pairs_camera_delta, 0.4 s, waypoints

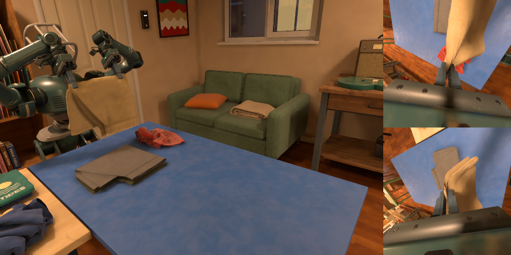R -492 -173 1015, 43 90 1, -62 29 73, 7. L -347 -243 1166, 44 90 0, -61 29 74, 7. Base. Camera 1311, -6 -93 -37

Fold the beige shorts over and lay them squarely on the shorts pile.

R: position x=+1 y=+1 z=-2 rotation rx=+0.0 ry=+0.4 rz=+0.3 grip=-1 | L: position x=+2 y=+2 z=-1 rotation rx=+0.1 ry=-0.3 rz=+0.1 grip=-3 | base forward=+89 left=-3 turn_left=-0.3
